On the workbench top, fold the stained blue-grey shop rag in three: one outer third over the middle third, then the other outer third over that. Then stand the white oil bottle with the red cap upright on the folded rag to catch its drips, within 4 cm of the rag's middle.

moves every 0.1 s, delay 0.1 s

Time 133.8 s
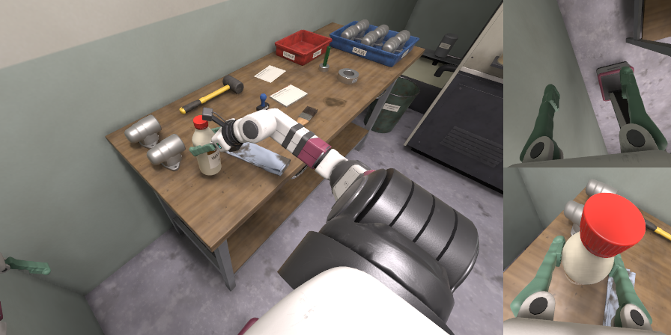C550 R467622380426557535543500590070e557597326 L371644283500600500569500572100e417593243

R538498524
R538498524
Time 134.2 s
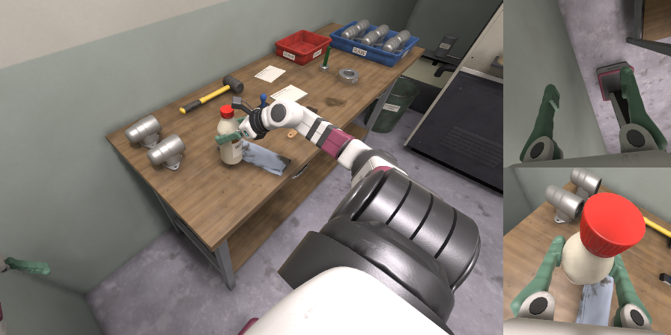C550 R482621390426557535543500590070e564592327 L371644283500600500569500572100e417593243

R531502520
R522506514
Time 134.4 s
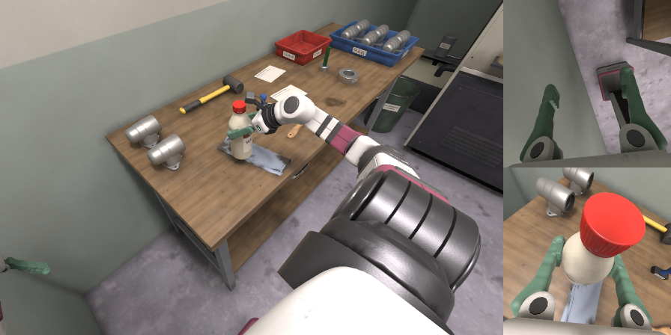C550 R490621395426557535543500590070e566590327 L371644283500600500569500572100e417593243

R512510508
R504512502
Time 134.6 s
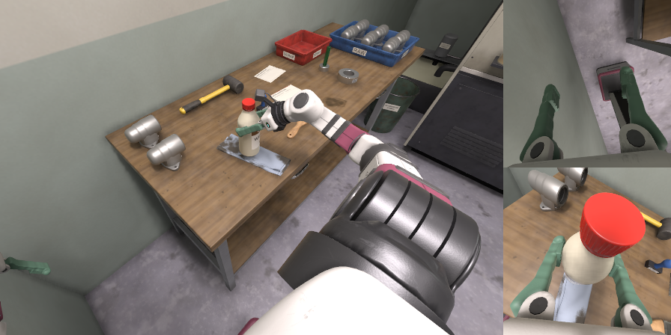C550 R496623399426557536543500590070e566589327 L371644283500600500569500572100e417593243

R501511499
R500508498
